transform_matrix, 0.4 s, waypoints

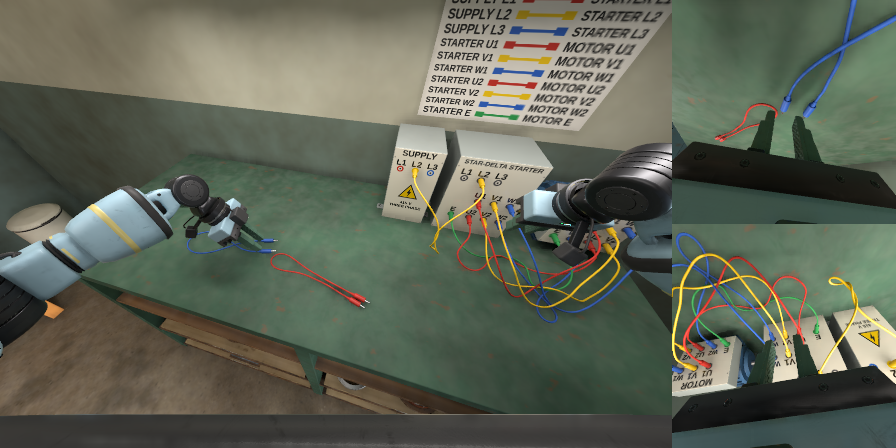R 501 -389 1007, 48 -11 -87, 22 97 0, 26. L 573 217 870, 3 -51 -86, 100 6 0, 25. Base. Head 0 46. Camera 178 0 1348, 70 0 -72, 0 -100 0
right matrix: -0.849 0.223 0.479 0.501 0.195 0.975 -0.109 -0.389 -0.491 0.001 -0.871 1.007; gripper: 0.026
left matrix: -0.056 0.998 0.031 0.573 0.857 0.064 -0.511 0.217 -0.512 -0.003 -0.859 0.870; gripper: 0.025
base: 0.000 0.000 0.000
head: 0.000 0.801

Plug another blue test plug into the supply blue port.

left matrix: -0.041 0.999 0.019 0.575 0.858 0.045 -0.512 0.208 -0.512 -0.005 -0.859 0.839
